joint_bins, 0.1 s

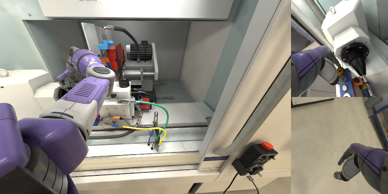R joints -26 11 12 86 -5 -51 33, 60 -372 640, -48 4 -88, 68 -62 -39, 13, tips 14 27 125, 15 67 125, 6 43 74, -10 40 66. L joints 97 35 73 51 -108 -82 55, 231 747 1181, 0 0 -100, 78 -63 0, 19, tips 15 -23 125, 15 -70 126, 6 -44 74, -10 -40 66. Torso joints 538. Base. Head 37 31. Camera 77 54 1456, 68 52 -52, 60 -80 0

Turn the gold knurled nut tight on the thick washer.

128 128 128 128 128 128 128 34 128 128 128 128 128 128 128 128 128 128 128 128 129 130 127 123 128 125 132 49 128 128 128 128 128 128 128 128 128 128 128 128 128 128 128 128 128 128
